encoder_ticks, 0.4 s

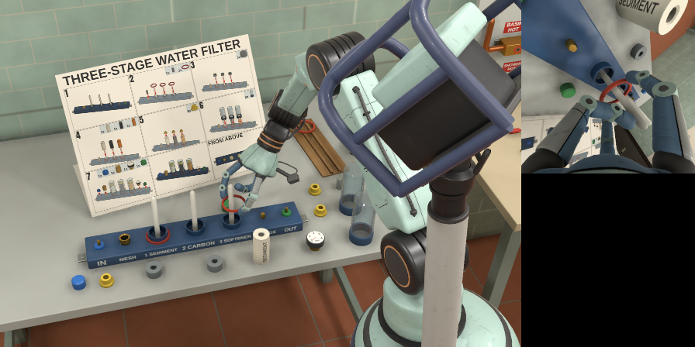R joints 46 40 100 49 57 -138, 420 -257 91, 32 48 -82, 46 68 57, 54, tips 0 28 102, 35 17 149, -34 17 149. Torso joints 290. Base. Camera -3 930 1266, 22 -72 -65, -95 -30 1
2574,2503,3182,2605,2692,479,54,0,28,102,35,17,149,-34,17,149,290,0,0,2048

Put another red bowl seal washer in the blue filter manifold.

2565,2548,3181,2635,2656,442,39,0,28,101,26,16,148,-24,15,148,290,0,0,2048
